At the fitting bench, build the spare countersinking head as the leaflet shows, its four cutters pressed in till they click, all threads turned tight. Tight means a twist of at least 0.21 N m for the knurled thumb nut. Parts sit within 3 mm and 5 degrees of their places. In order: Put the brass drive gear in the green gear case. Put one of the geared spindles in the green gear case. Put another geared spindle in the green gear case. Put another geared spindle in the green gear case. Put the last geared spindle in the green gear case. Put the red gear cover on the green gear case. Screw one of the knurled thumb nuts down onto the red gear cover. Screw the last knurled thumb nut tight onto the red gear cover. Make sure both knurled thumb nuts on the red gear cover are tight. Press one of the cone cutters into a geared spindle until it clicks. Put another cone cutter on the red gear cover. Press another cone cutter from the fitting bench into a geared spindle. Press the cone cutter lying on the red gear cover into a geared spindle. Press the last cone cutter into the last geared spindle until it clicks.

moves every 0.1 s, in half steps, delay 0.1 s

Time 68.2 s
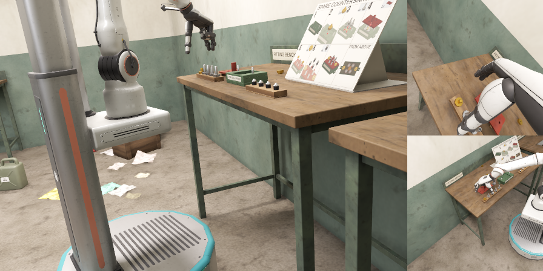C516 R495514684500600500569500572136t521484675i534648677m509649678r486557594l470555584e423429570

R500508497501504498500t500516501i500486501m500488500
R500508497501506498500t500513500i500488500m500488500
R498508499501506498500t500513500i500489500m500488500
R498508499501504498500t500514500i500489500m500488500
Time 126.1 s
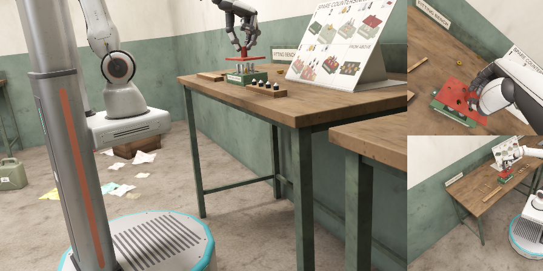C516 R538515592503600501596497529014t521548676i534583678m509583677r486561579l469559572e405430563

hold
R499496502
hold
R500502500500502500500
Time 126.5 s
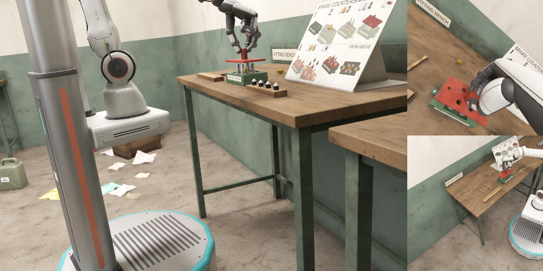C516 R538515592503600500596497529014t521548676i534583678m509583677r486561579l469559572e405430563

R497508500502502497500
R496516499505500496500
R497520500
R500526500
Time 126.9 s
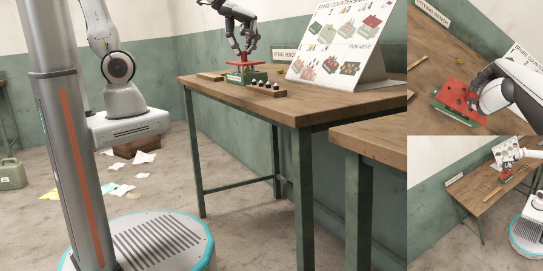C516 R537519592505600503596494528014t521548676i534583678m509583677r486561579l469559572e405430563

R500528500
R498526499
R498522499
R498516499
